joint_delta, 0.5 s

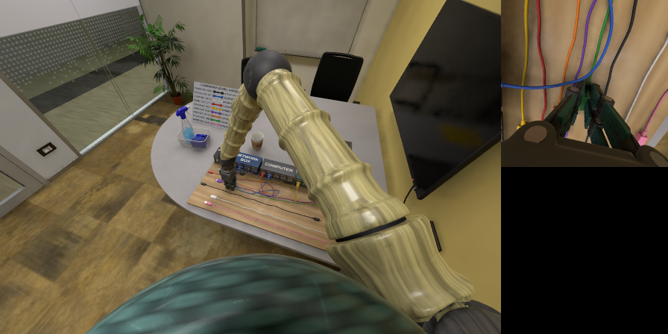R joints 106 -10 14 86 -28 -23 -20, 745 8 33, 0 1 -100, -86 50 0, 11. Torso joints 791. Camera 128 -12 887, 65 -10 -75, -15 -99 0

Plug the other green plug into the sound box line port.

R532504493534521505531489
